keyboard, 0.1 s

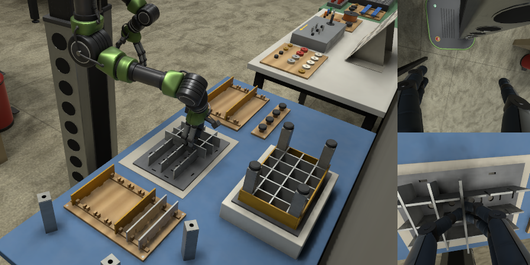R 50 763 964, -9 99 -6, -54 -10 -84, 0, tips 0 -8 144, 12 7 146, -12 7 146. L -239 744 1513, -9 99 4, -90 -10 41, 126, tips 0 75 145, 12 -74 147, -12 -74 147. Base. Camera 822, 6 60 80, 100 -9 0

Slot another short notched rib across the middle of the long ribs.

R> f3
